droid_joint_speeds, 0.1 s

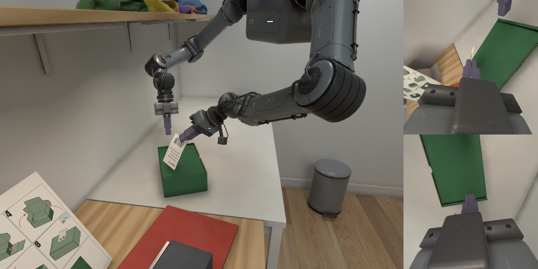R joints 38 35 -59 95 -70 -28 40, 428 -104 157, 5 34 -94, 100 -7 3, 0. L joints 38 46 -103 119 34 -48 -4, 399 67 202, 70 -37 -61, -71 -34 -62, 0. Torso joints 694. Base. Camera 553 844 582, -25 -87 -42, -96 28 -3

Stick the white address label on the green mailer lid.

[-0.01, 0.01, 0.00, 0.01, 0.00, 0.00, 0.01, 1.00, 0.04, -0.39, -0.39, -0.39, 0.17, 0.78, -1.02, 1.00, 0.000, 0.000, 0.000, 0.00]
